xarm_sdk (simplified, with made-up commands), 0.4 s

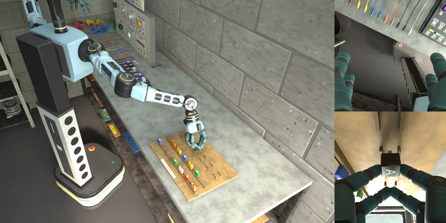R 93 -844 906, -20 -42 -89, 90 -43 0, 19, tips 19 -17 129, 19 19 130, -19 5 125, -19 -5 126. L 402 269 1261, 0 0 -100, 0 -100 0, 112, tips 19 66 131, 19 -66 131, -19 -66 131, -19 66 131. Base. Camera -718 -1222 1828, 64 44 -63, 58 -82 1
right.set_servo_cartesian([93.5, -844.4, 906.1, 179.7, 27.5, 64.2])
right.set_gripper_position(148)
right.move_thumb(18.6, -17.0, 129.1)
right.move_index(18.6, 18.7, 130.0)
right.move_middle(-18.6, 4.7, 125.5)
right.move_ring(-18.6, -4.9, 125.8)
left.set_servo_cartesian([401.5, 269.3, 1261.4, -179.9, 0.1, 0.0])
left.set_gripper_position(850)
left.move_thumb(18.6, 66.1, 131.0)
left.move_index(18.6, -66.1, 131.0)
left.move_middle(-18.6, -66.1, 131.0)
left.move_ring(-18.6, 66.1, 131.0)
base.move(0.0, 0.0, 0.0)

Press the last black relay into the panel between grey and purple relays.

right.set_servo_cartesian([92.8, -844.7, 941.5, 179.7, 27.5, 64.2])
right.set_gripper_position(38)
right.move_thumb(18.6, 10.0, 116.1)
right.move_index(18.6, -22.3, 103.0)
right.move_middle(-18.6, -21.3, 106.5)
right.move_ring(-18.6, 21.2, 106.9)
left.set_servo_cartesian([401.4, 269.5, 1261.4, -179.9, 0.1, 0.0])
